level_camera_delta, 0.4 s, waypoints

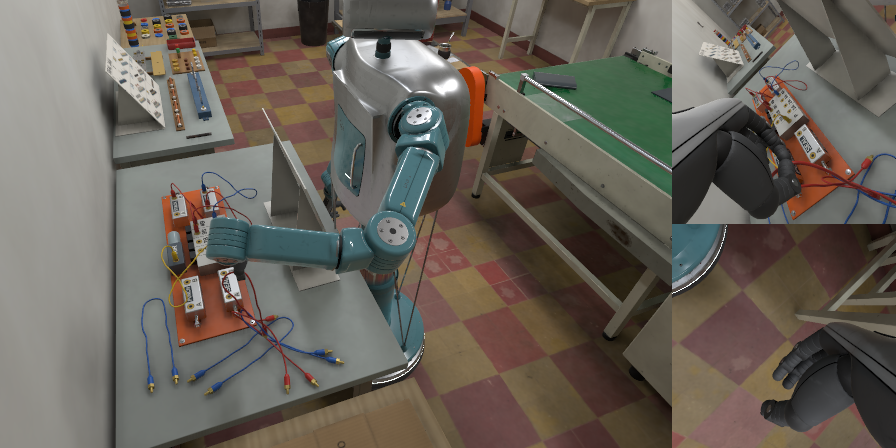R 38 1271 1505, 56 70 44, -72 67 -15, 25, tips 15 27 124, 21 67 125, 4 67 126. L -196 725 651, 0 100 0, 35 0 -94, 0, tips 18 -39 106, 19 -52 109, 6 -44 64. Base. Camera 1795, 1 67 75, 100 -2 0

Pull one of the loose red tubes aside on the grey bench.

R500500500500500500501t500500500i500500500m500500499 L500500500t500496498i501505497m500500500
